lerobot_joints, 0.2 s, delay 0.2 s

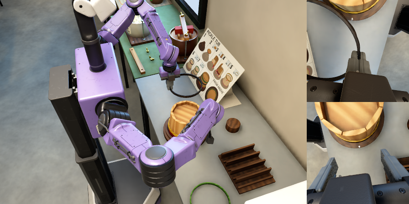R joints 146 65 30 123 -38 -71 -35, 413 -223 187, -2 35 -93, 100 5 0, 93. L joints 123 33 63 124 -47 -82 12, 371 73 183, 0 0 -100, -100 5 0, 4. Torso joints 805. Base. Camera 101 -835 1084, 13 67 -73, 97 -24 -5
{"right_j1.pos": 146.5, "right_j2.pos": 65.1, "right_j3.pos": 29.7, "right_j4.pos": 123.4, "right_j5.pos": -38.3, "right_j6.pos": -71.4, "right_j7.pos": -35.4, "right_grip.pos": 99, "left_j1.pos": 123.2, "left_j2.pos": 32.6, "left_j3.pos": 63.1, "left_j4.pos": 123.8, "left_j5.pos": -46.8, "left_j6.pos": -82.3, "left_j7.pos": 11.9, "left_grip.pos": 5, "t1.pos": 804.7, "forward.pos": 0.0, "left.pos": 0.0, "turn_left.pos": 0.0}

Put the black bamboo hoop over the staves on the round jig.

{"right_j1.pos": 146.6, "right_j2.pos": 65.2, "right_j3.pos": 29.7, "right_j4.pos": 123.4, "right_j5.pos": -38.3, "right_j6.pos": -71.4, "right_j7.pos": -35.3, "right_grip.pos": 99, "left_j1.pos": 116.4, "left_j2.pos": 20.3, "left_j3.pos": 73.1, "left_j4.pos": 117.0, "left_j5.pos": -45.5, "left_j6.pos": -87.0, "left_j7.pos": -9.6, "left_grip.pos": 0, "t1.pos": 804.5, "forward.pos": 0.0, "left.pos": 0.0, "turn_left.pos": 0.0}
